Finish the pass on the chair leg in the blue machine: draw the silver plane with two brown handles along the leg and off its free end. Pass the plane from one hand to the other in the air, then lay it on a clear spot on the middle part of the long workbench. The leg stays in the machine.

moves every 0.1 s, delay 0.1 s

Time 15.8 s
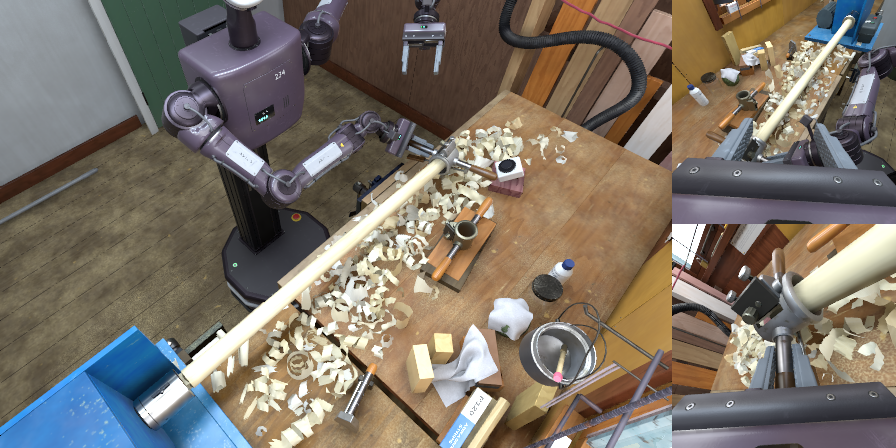C554 R575737491591539487462566435019e462718433 L556674500486553416405516525074e507663606

R500497508500484498500 L493492477503505501497e529501488
R497497506499484498500 L493492477502505501500
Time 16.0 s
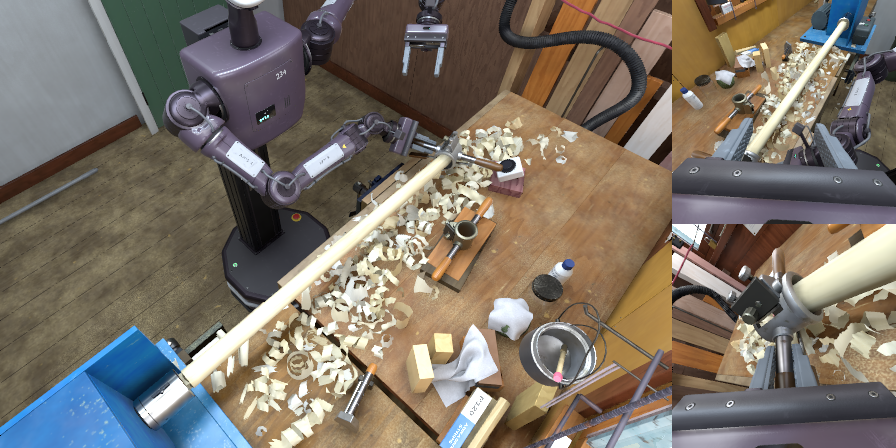C554 R576738495592539498470566431019e460719432 L556673496482554417405514529074e512662604

R496497505499483498500 L495492478502505502500
R496497505500483498500 L496492479503506502500
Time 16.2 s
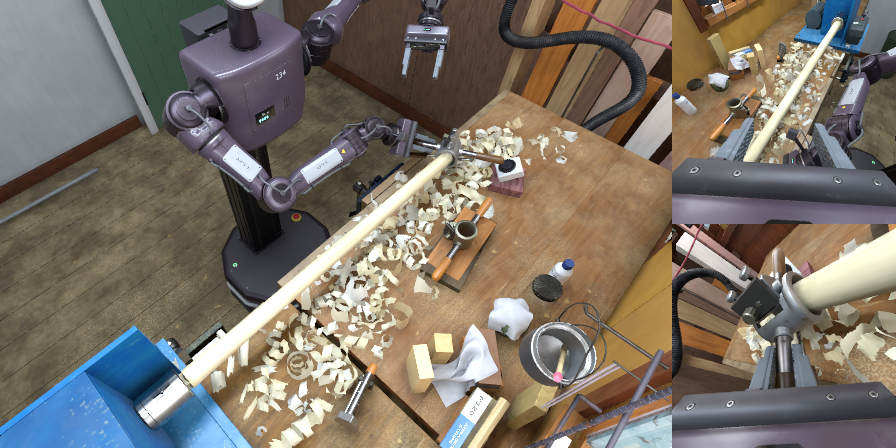C554 R576738496592539510480566428019e458721430 L554671491479555419406512533071e519663601

R496498502500483498500 L495493478503506501497
R493495503500486498500 L496494480502504501500
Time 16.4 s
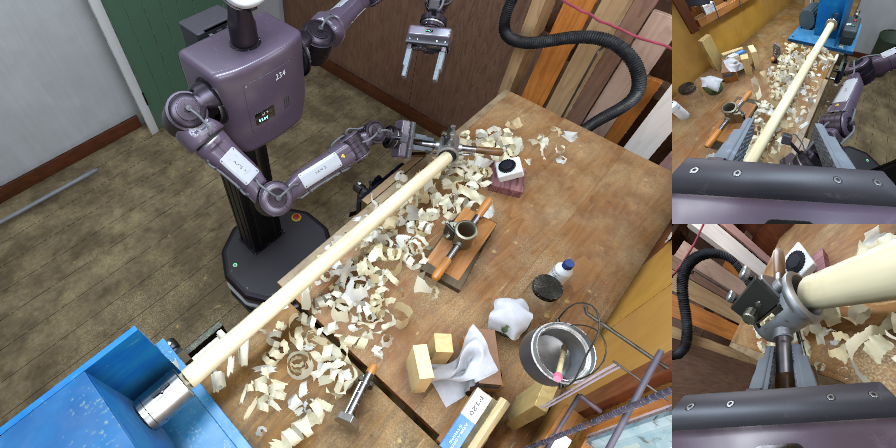C554 R575738498589539523490566426019e456721427 L553669486474556421408510537071e528664596

R489492505500492498500 L496494486501503501500e532524469
R486490508500495497500 L496495490501503501500e521514476
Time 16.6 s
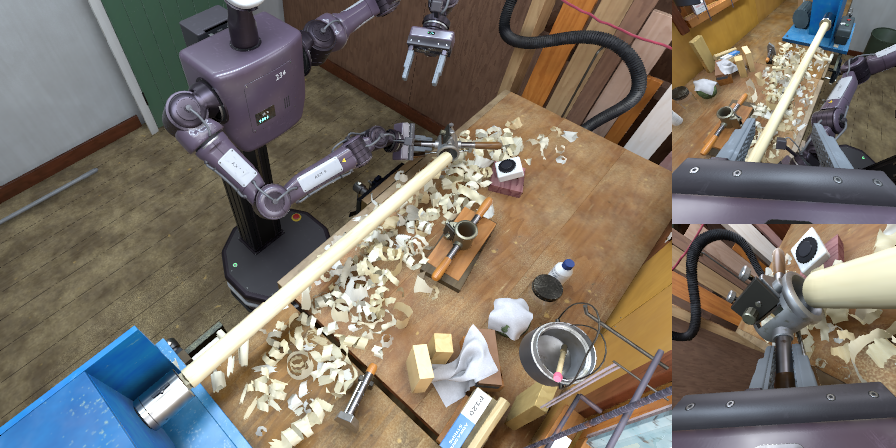C554 R574738499586539533498567425019e455721424 L553668482471557423409508541068e537670588

R485490509500495497500 L495495491501503501500e511502486
R482487506500494498500e499501499 L495495489501503501500e507493490
